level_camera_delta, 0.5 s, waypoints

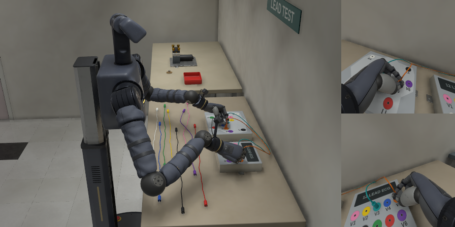R 288 926 1502, 41 69 60, 83 -2 -55, 0, tips 20 40 123, 18 56 124, 6 44 66, -10 41 58, -21 41 53. L 264 929 1827, 44 69 -58, -81 2 -59, 0, tips 18 -37 124, 17 -53 125, 6 -44 64, -10 -41 57, -22 -41 52. Base. Camera 1008, -1 43 90, 100 2 0

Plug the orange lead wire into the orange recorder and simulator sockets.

R501516500499500503500t495504499i498496499m500500502r499501502l500500501 L500514499501500503501t498494498i501506498m500500503r499499502l501501502 B500500500
